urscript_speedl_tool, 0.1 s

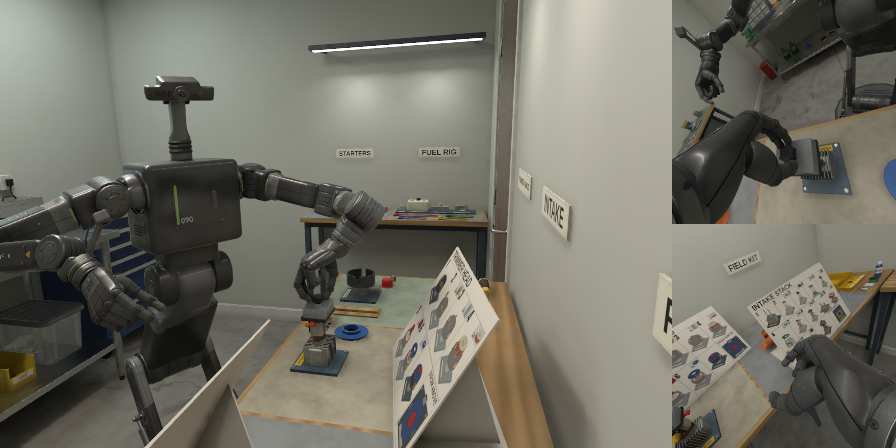R -337 319 794, 79 57 21, 25 1 -97, 28, tips 15 17 124, 15 77 125, 6 44 74, -10 40 66, -21 39 59. L -52 372 1005, -3 100 -2, 99 3 12, 26, tips 17 -27 124, 24 -68 126, 6 -69 125, -10 -42 56, -22 -42 51. Base. Camera 1420, -1 20 98, 100 3 0

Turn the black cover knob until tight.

speedl(in_tool([0.000, 0.000, 0.000, 0.00, 0.00, 0.00]), a=5) # right
rq_move(180) # right
set_thumb([0.000, 0.000, 0.000]) # right
set_index([0.000, 0.000, 0.000]) # right
set_middle([0.000, 0.000, 0.000]) # right
set_ring([0.000, 0.000, 0.000]) # right
set_little([0.000, 0.000, 0.000]) # right
speedl(in_tool([-0.001, 0.000, 0.009, -0.03, -0.03, -1.25]), a=5) # left
rq_move(166) # left
set_thumb([-0.012, 0.032, 0.000]) # left
set_index([-0.001, -0.016, 0.000]) # left
set_middle([0.000, 0.000, 0.000]) # left
set_ring([-0.001, 0.006, 0.022]) # left
set_little([-0.007, -0.008, 0.012]) # left
set_base([0.000, 0.000, 0.00])
